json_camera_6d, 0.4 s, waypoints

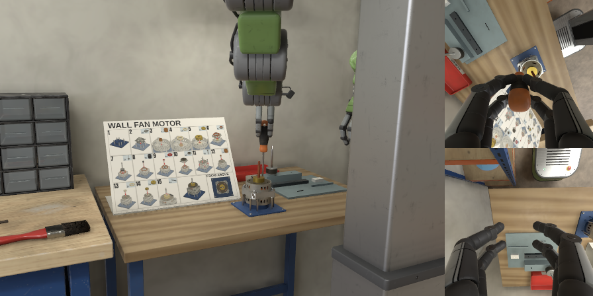R 446 -22 1298, -1 98 19, -91 7 -41, 48, tips 19 -32 146, 18 32 147, -18 32 147, -18 -32 147. L 133 -50 1263, -1 98 19, -8 19 -98, 8, tips 19 13 146, 18 -11 146, -18 -11 146, -18 12 146. Base. Camera 423, 1 -98 -19
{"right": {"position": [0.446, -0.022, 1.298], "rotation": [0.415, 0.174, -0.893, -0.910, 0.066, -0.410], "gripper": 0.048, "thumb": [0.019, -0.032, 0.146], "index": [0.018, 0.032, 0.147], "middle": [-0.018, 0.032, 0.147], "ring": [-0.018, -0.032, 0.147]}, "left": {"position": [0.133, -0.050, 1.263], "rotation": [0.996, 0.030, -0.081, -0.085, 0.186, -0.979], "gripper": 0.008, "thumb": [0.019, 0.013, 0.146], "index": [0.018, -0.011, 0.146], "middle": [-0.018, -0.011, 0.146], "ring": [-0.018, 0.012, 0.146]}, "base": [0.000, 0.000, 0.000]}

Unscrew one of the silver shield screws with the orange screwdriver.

{"right": {"position": [0.446, -0.021, 1.299], "rotation": [0.415, 0.174, -0.893, -0.910, 0.065, -0.410], "gripper": 0.048, "thumb": [0.019, -0.032, 0.146], "index": [0.018, 0.032, 0.147], "middle": [-0.018, 0.031, 0.147], "ring": [-0.018, -0.032, 0.147]}, "left": {"position": [0.133, -0.056, 1.262], "rotation": [0.923, -0.066, 0.379, 0.385, 0.176, -0.906], "gripper": 0.000, "thumb": [0.018, 0.004, 0.142], "index": [0.021, 0.007, 0.137], "middle": [-0.016, 0.006, 0.138], "ring": [-0.016, -0.009, 0.136]}, "base": [0.000, 0.000, 0.000]}
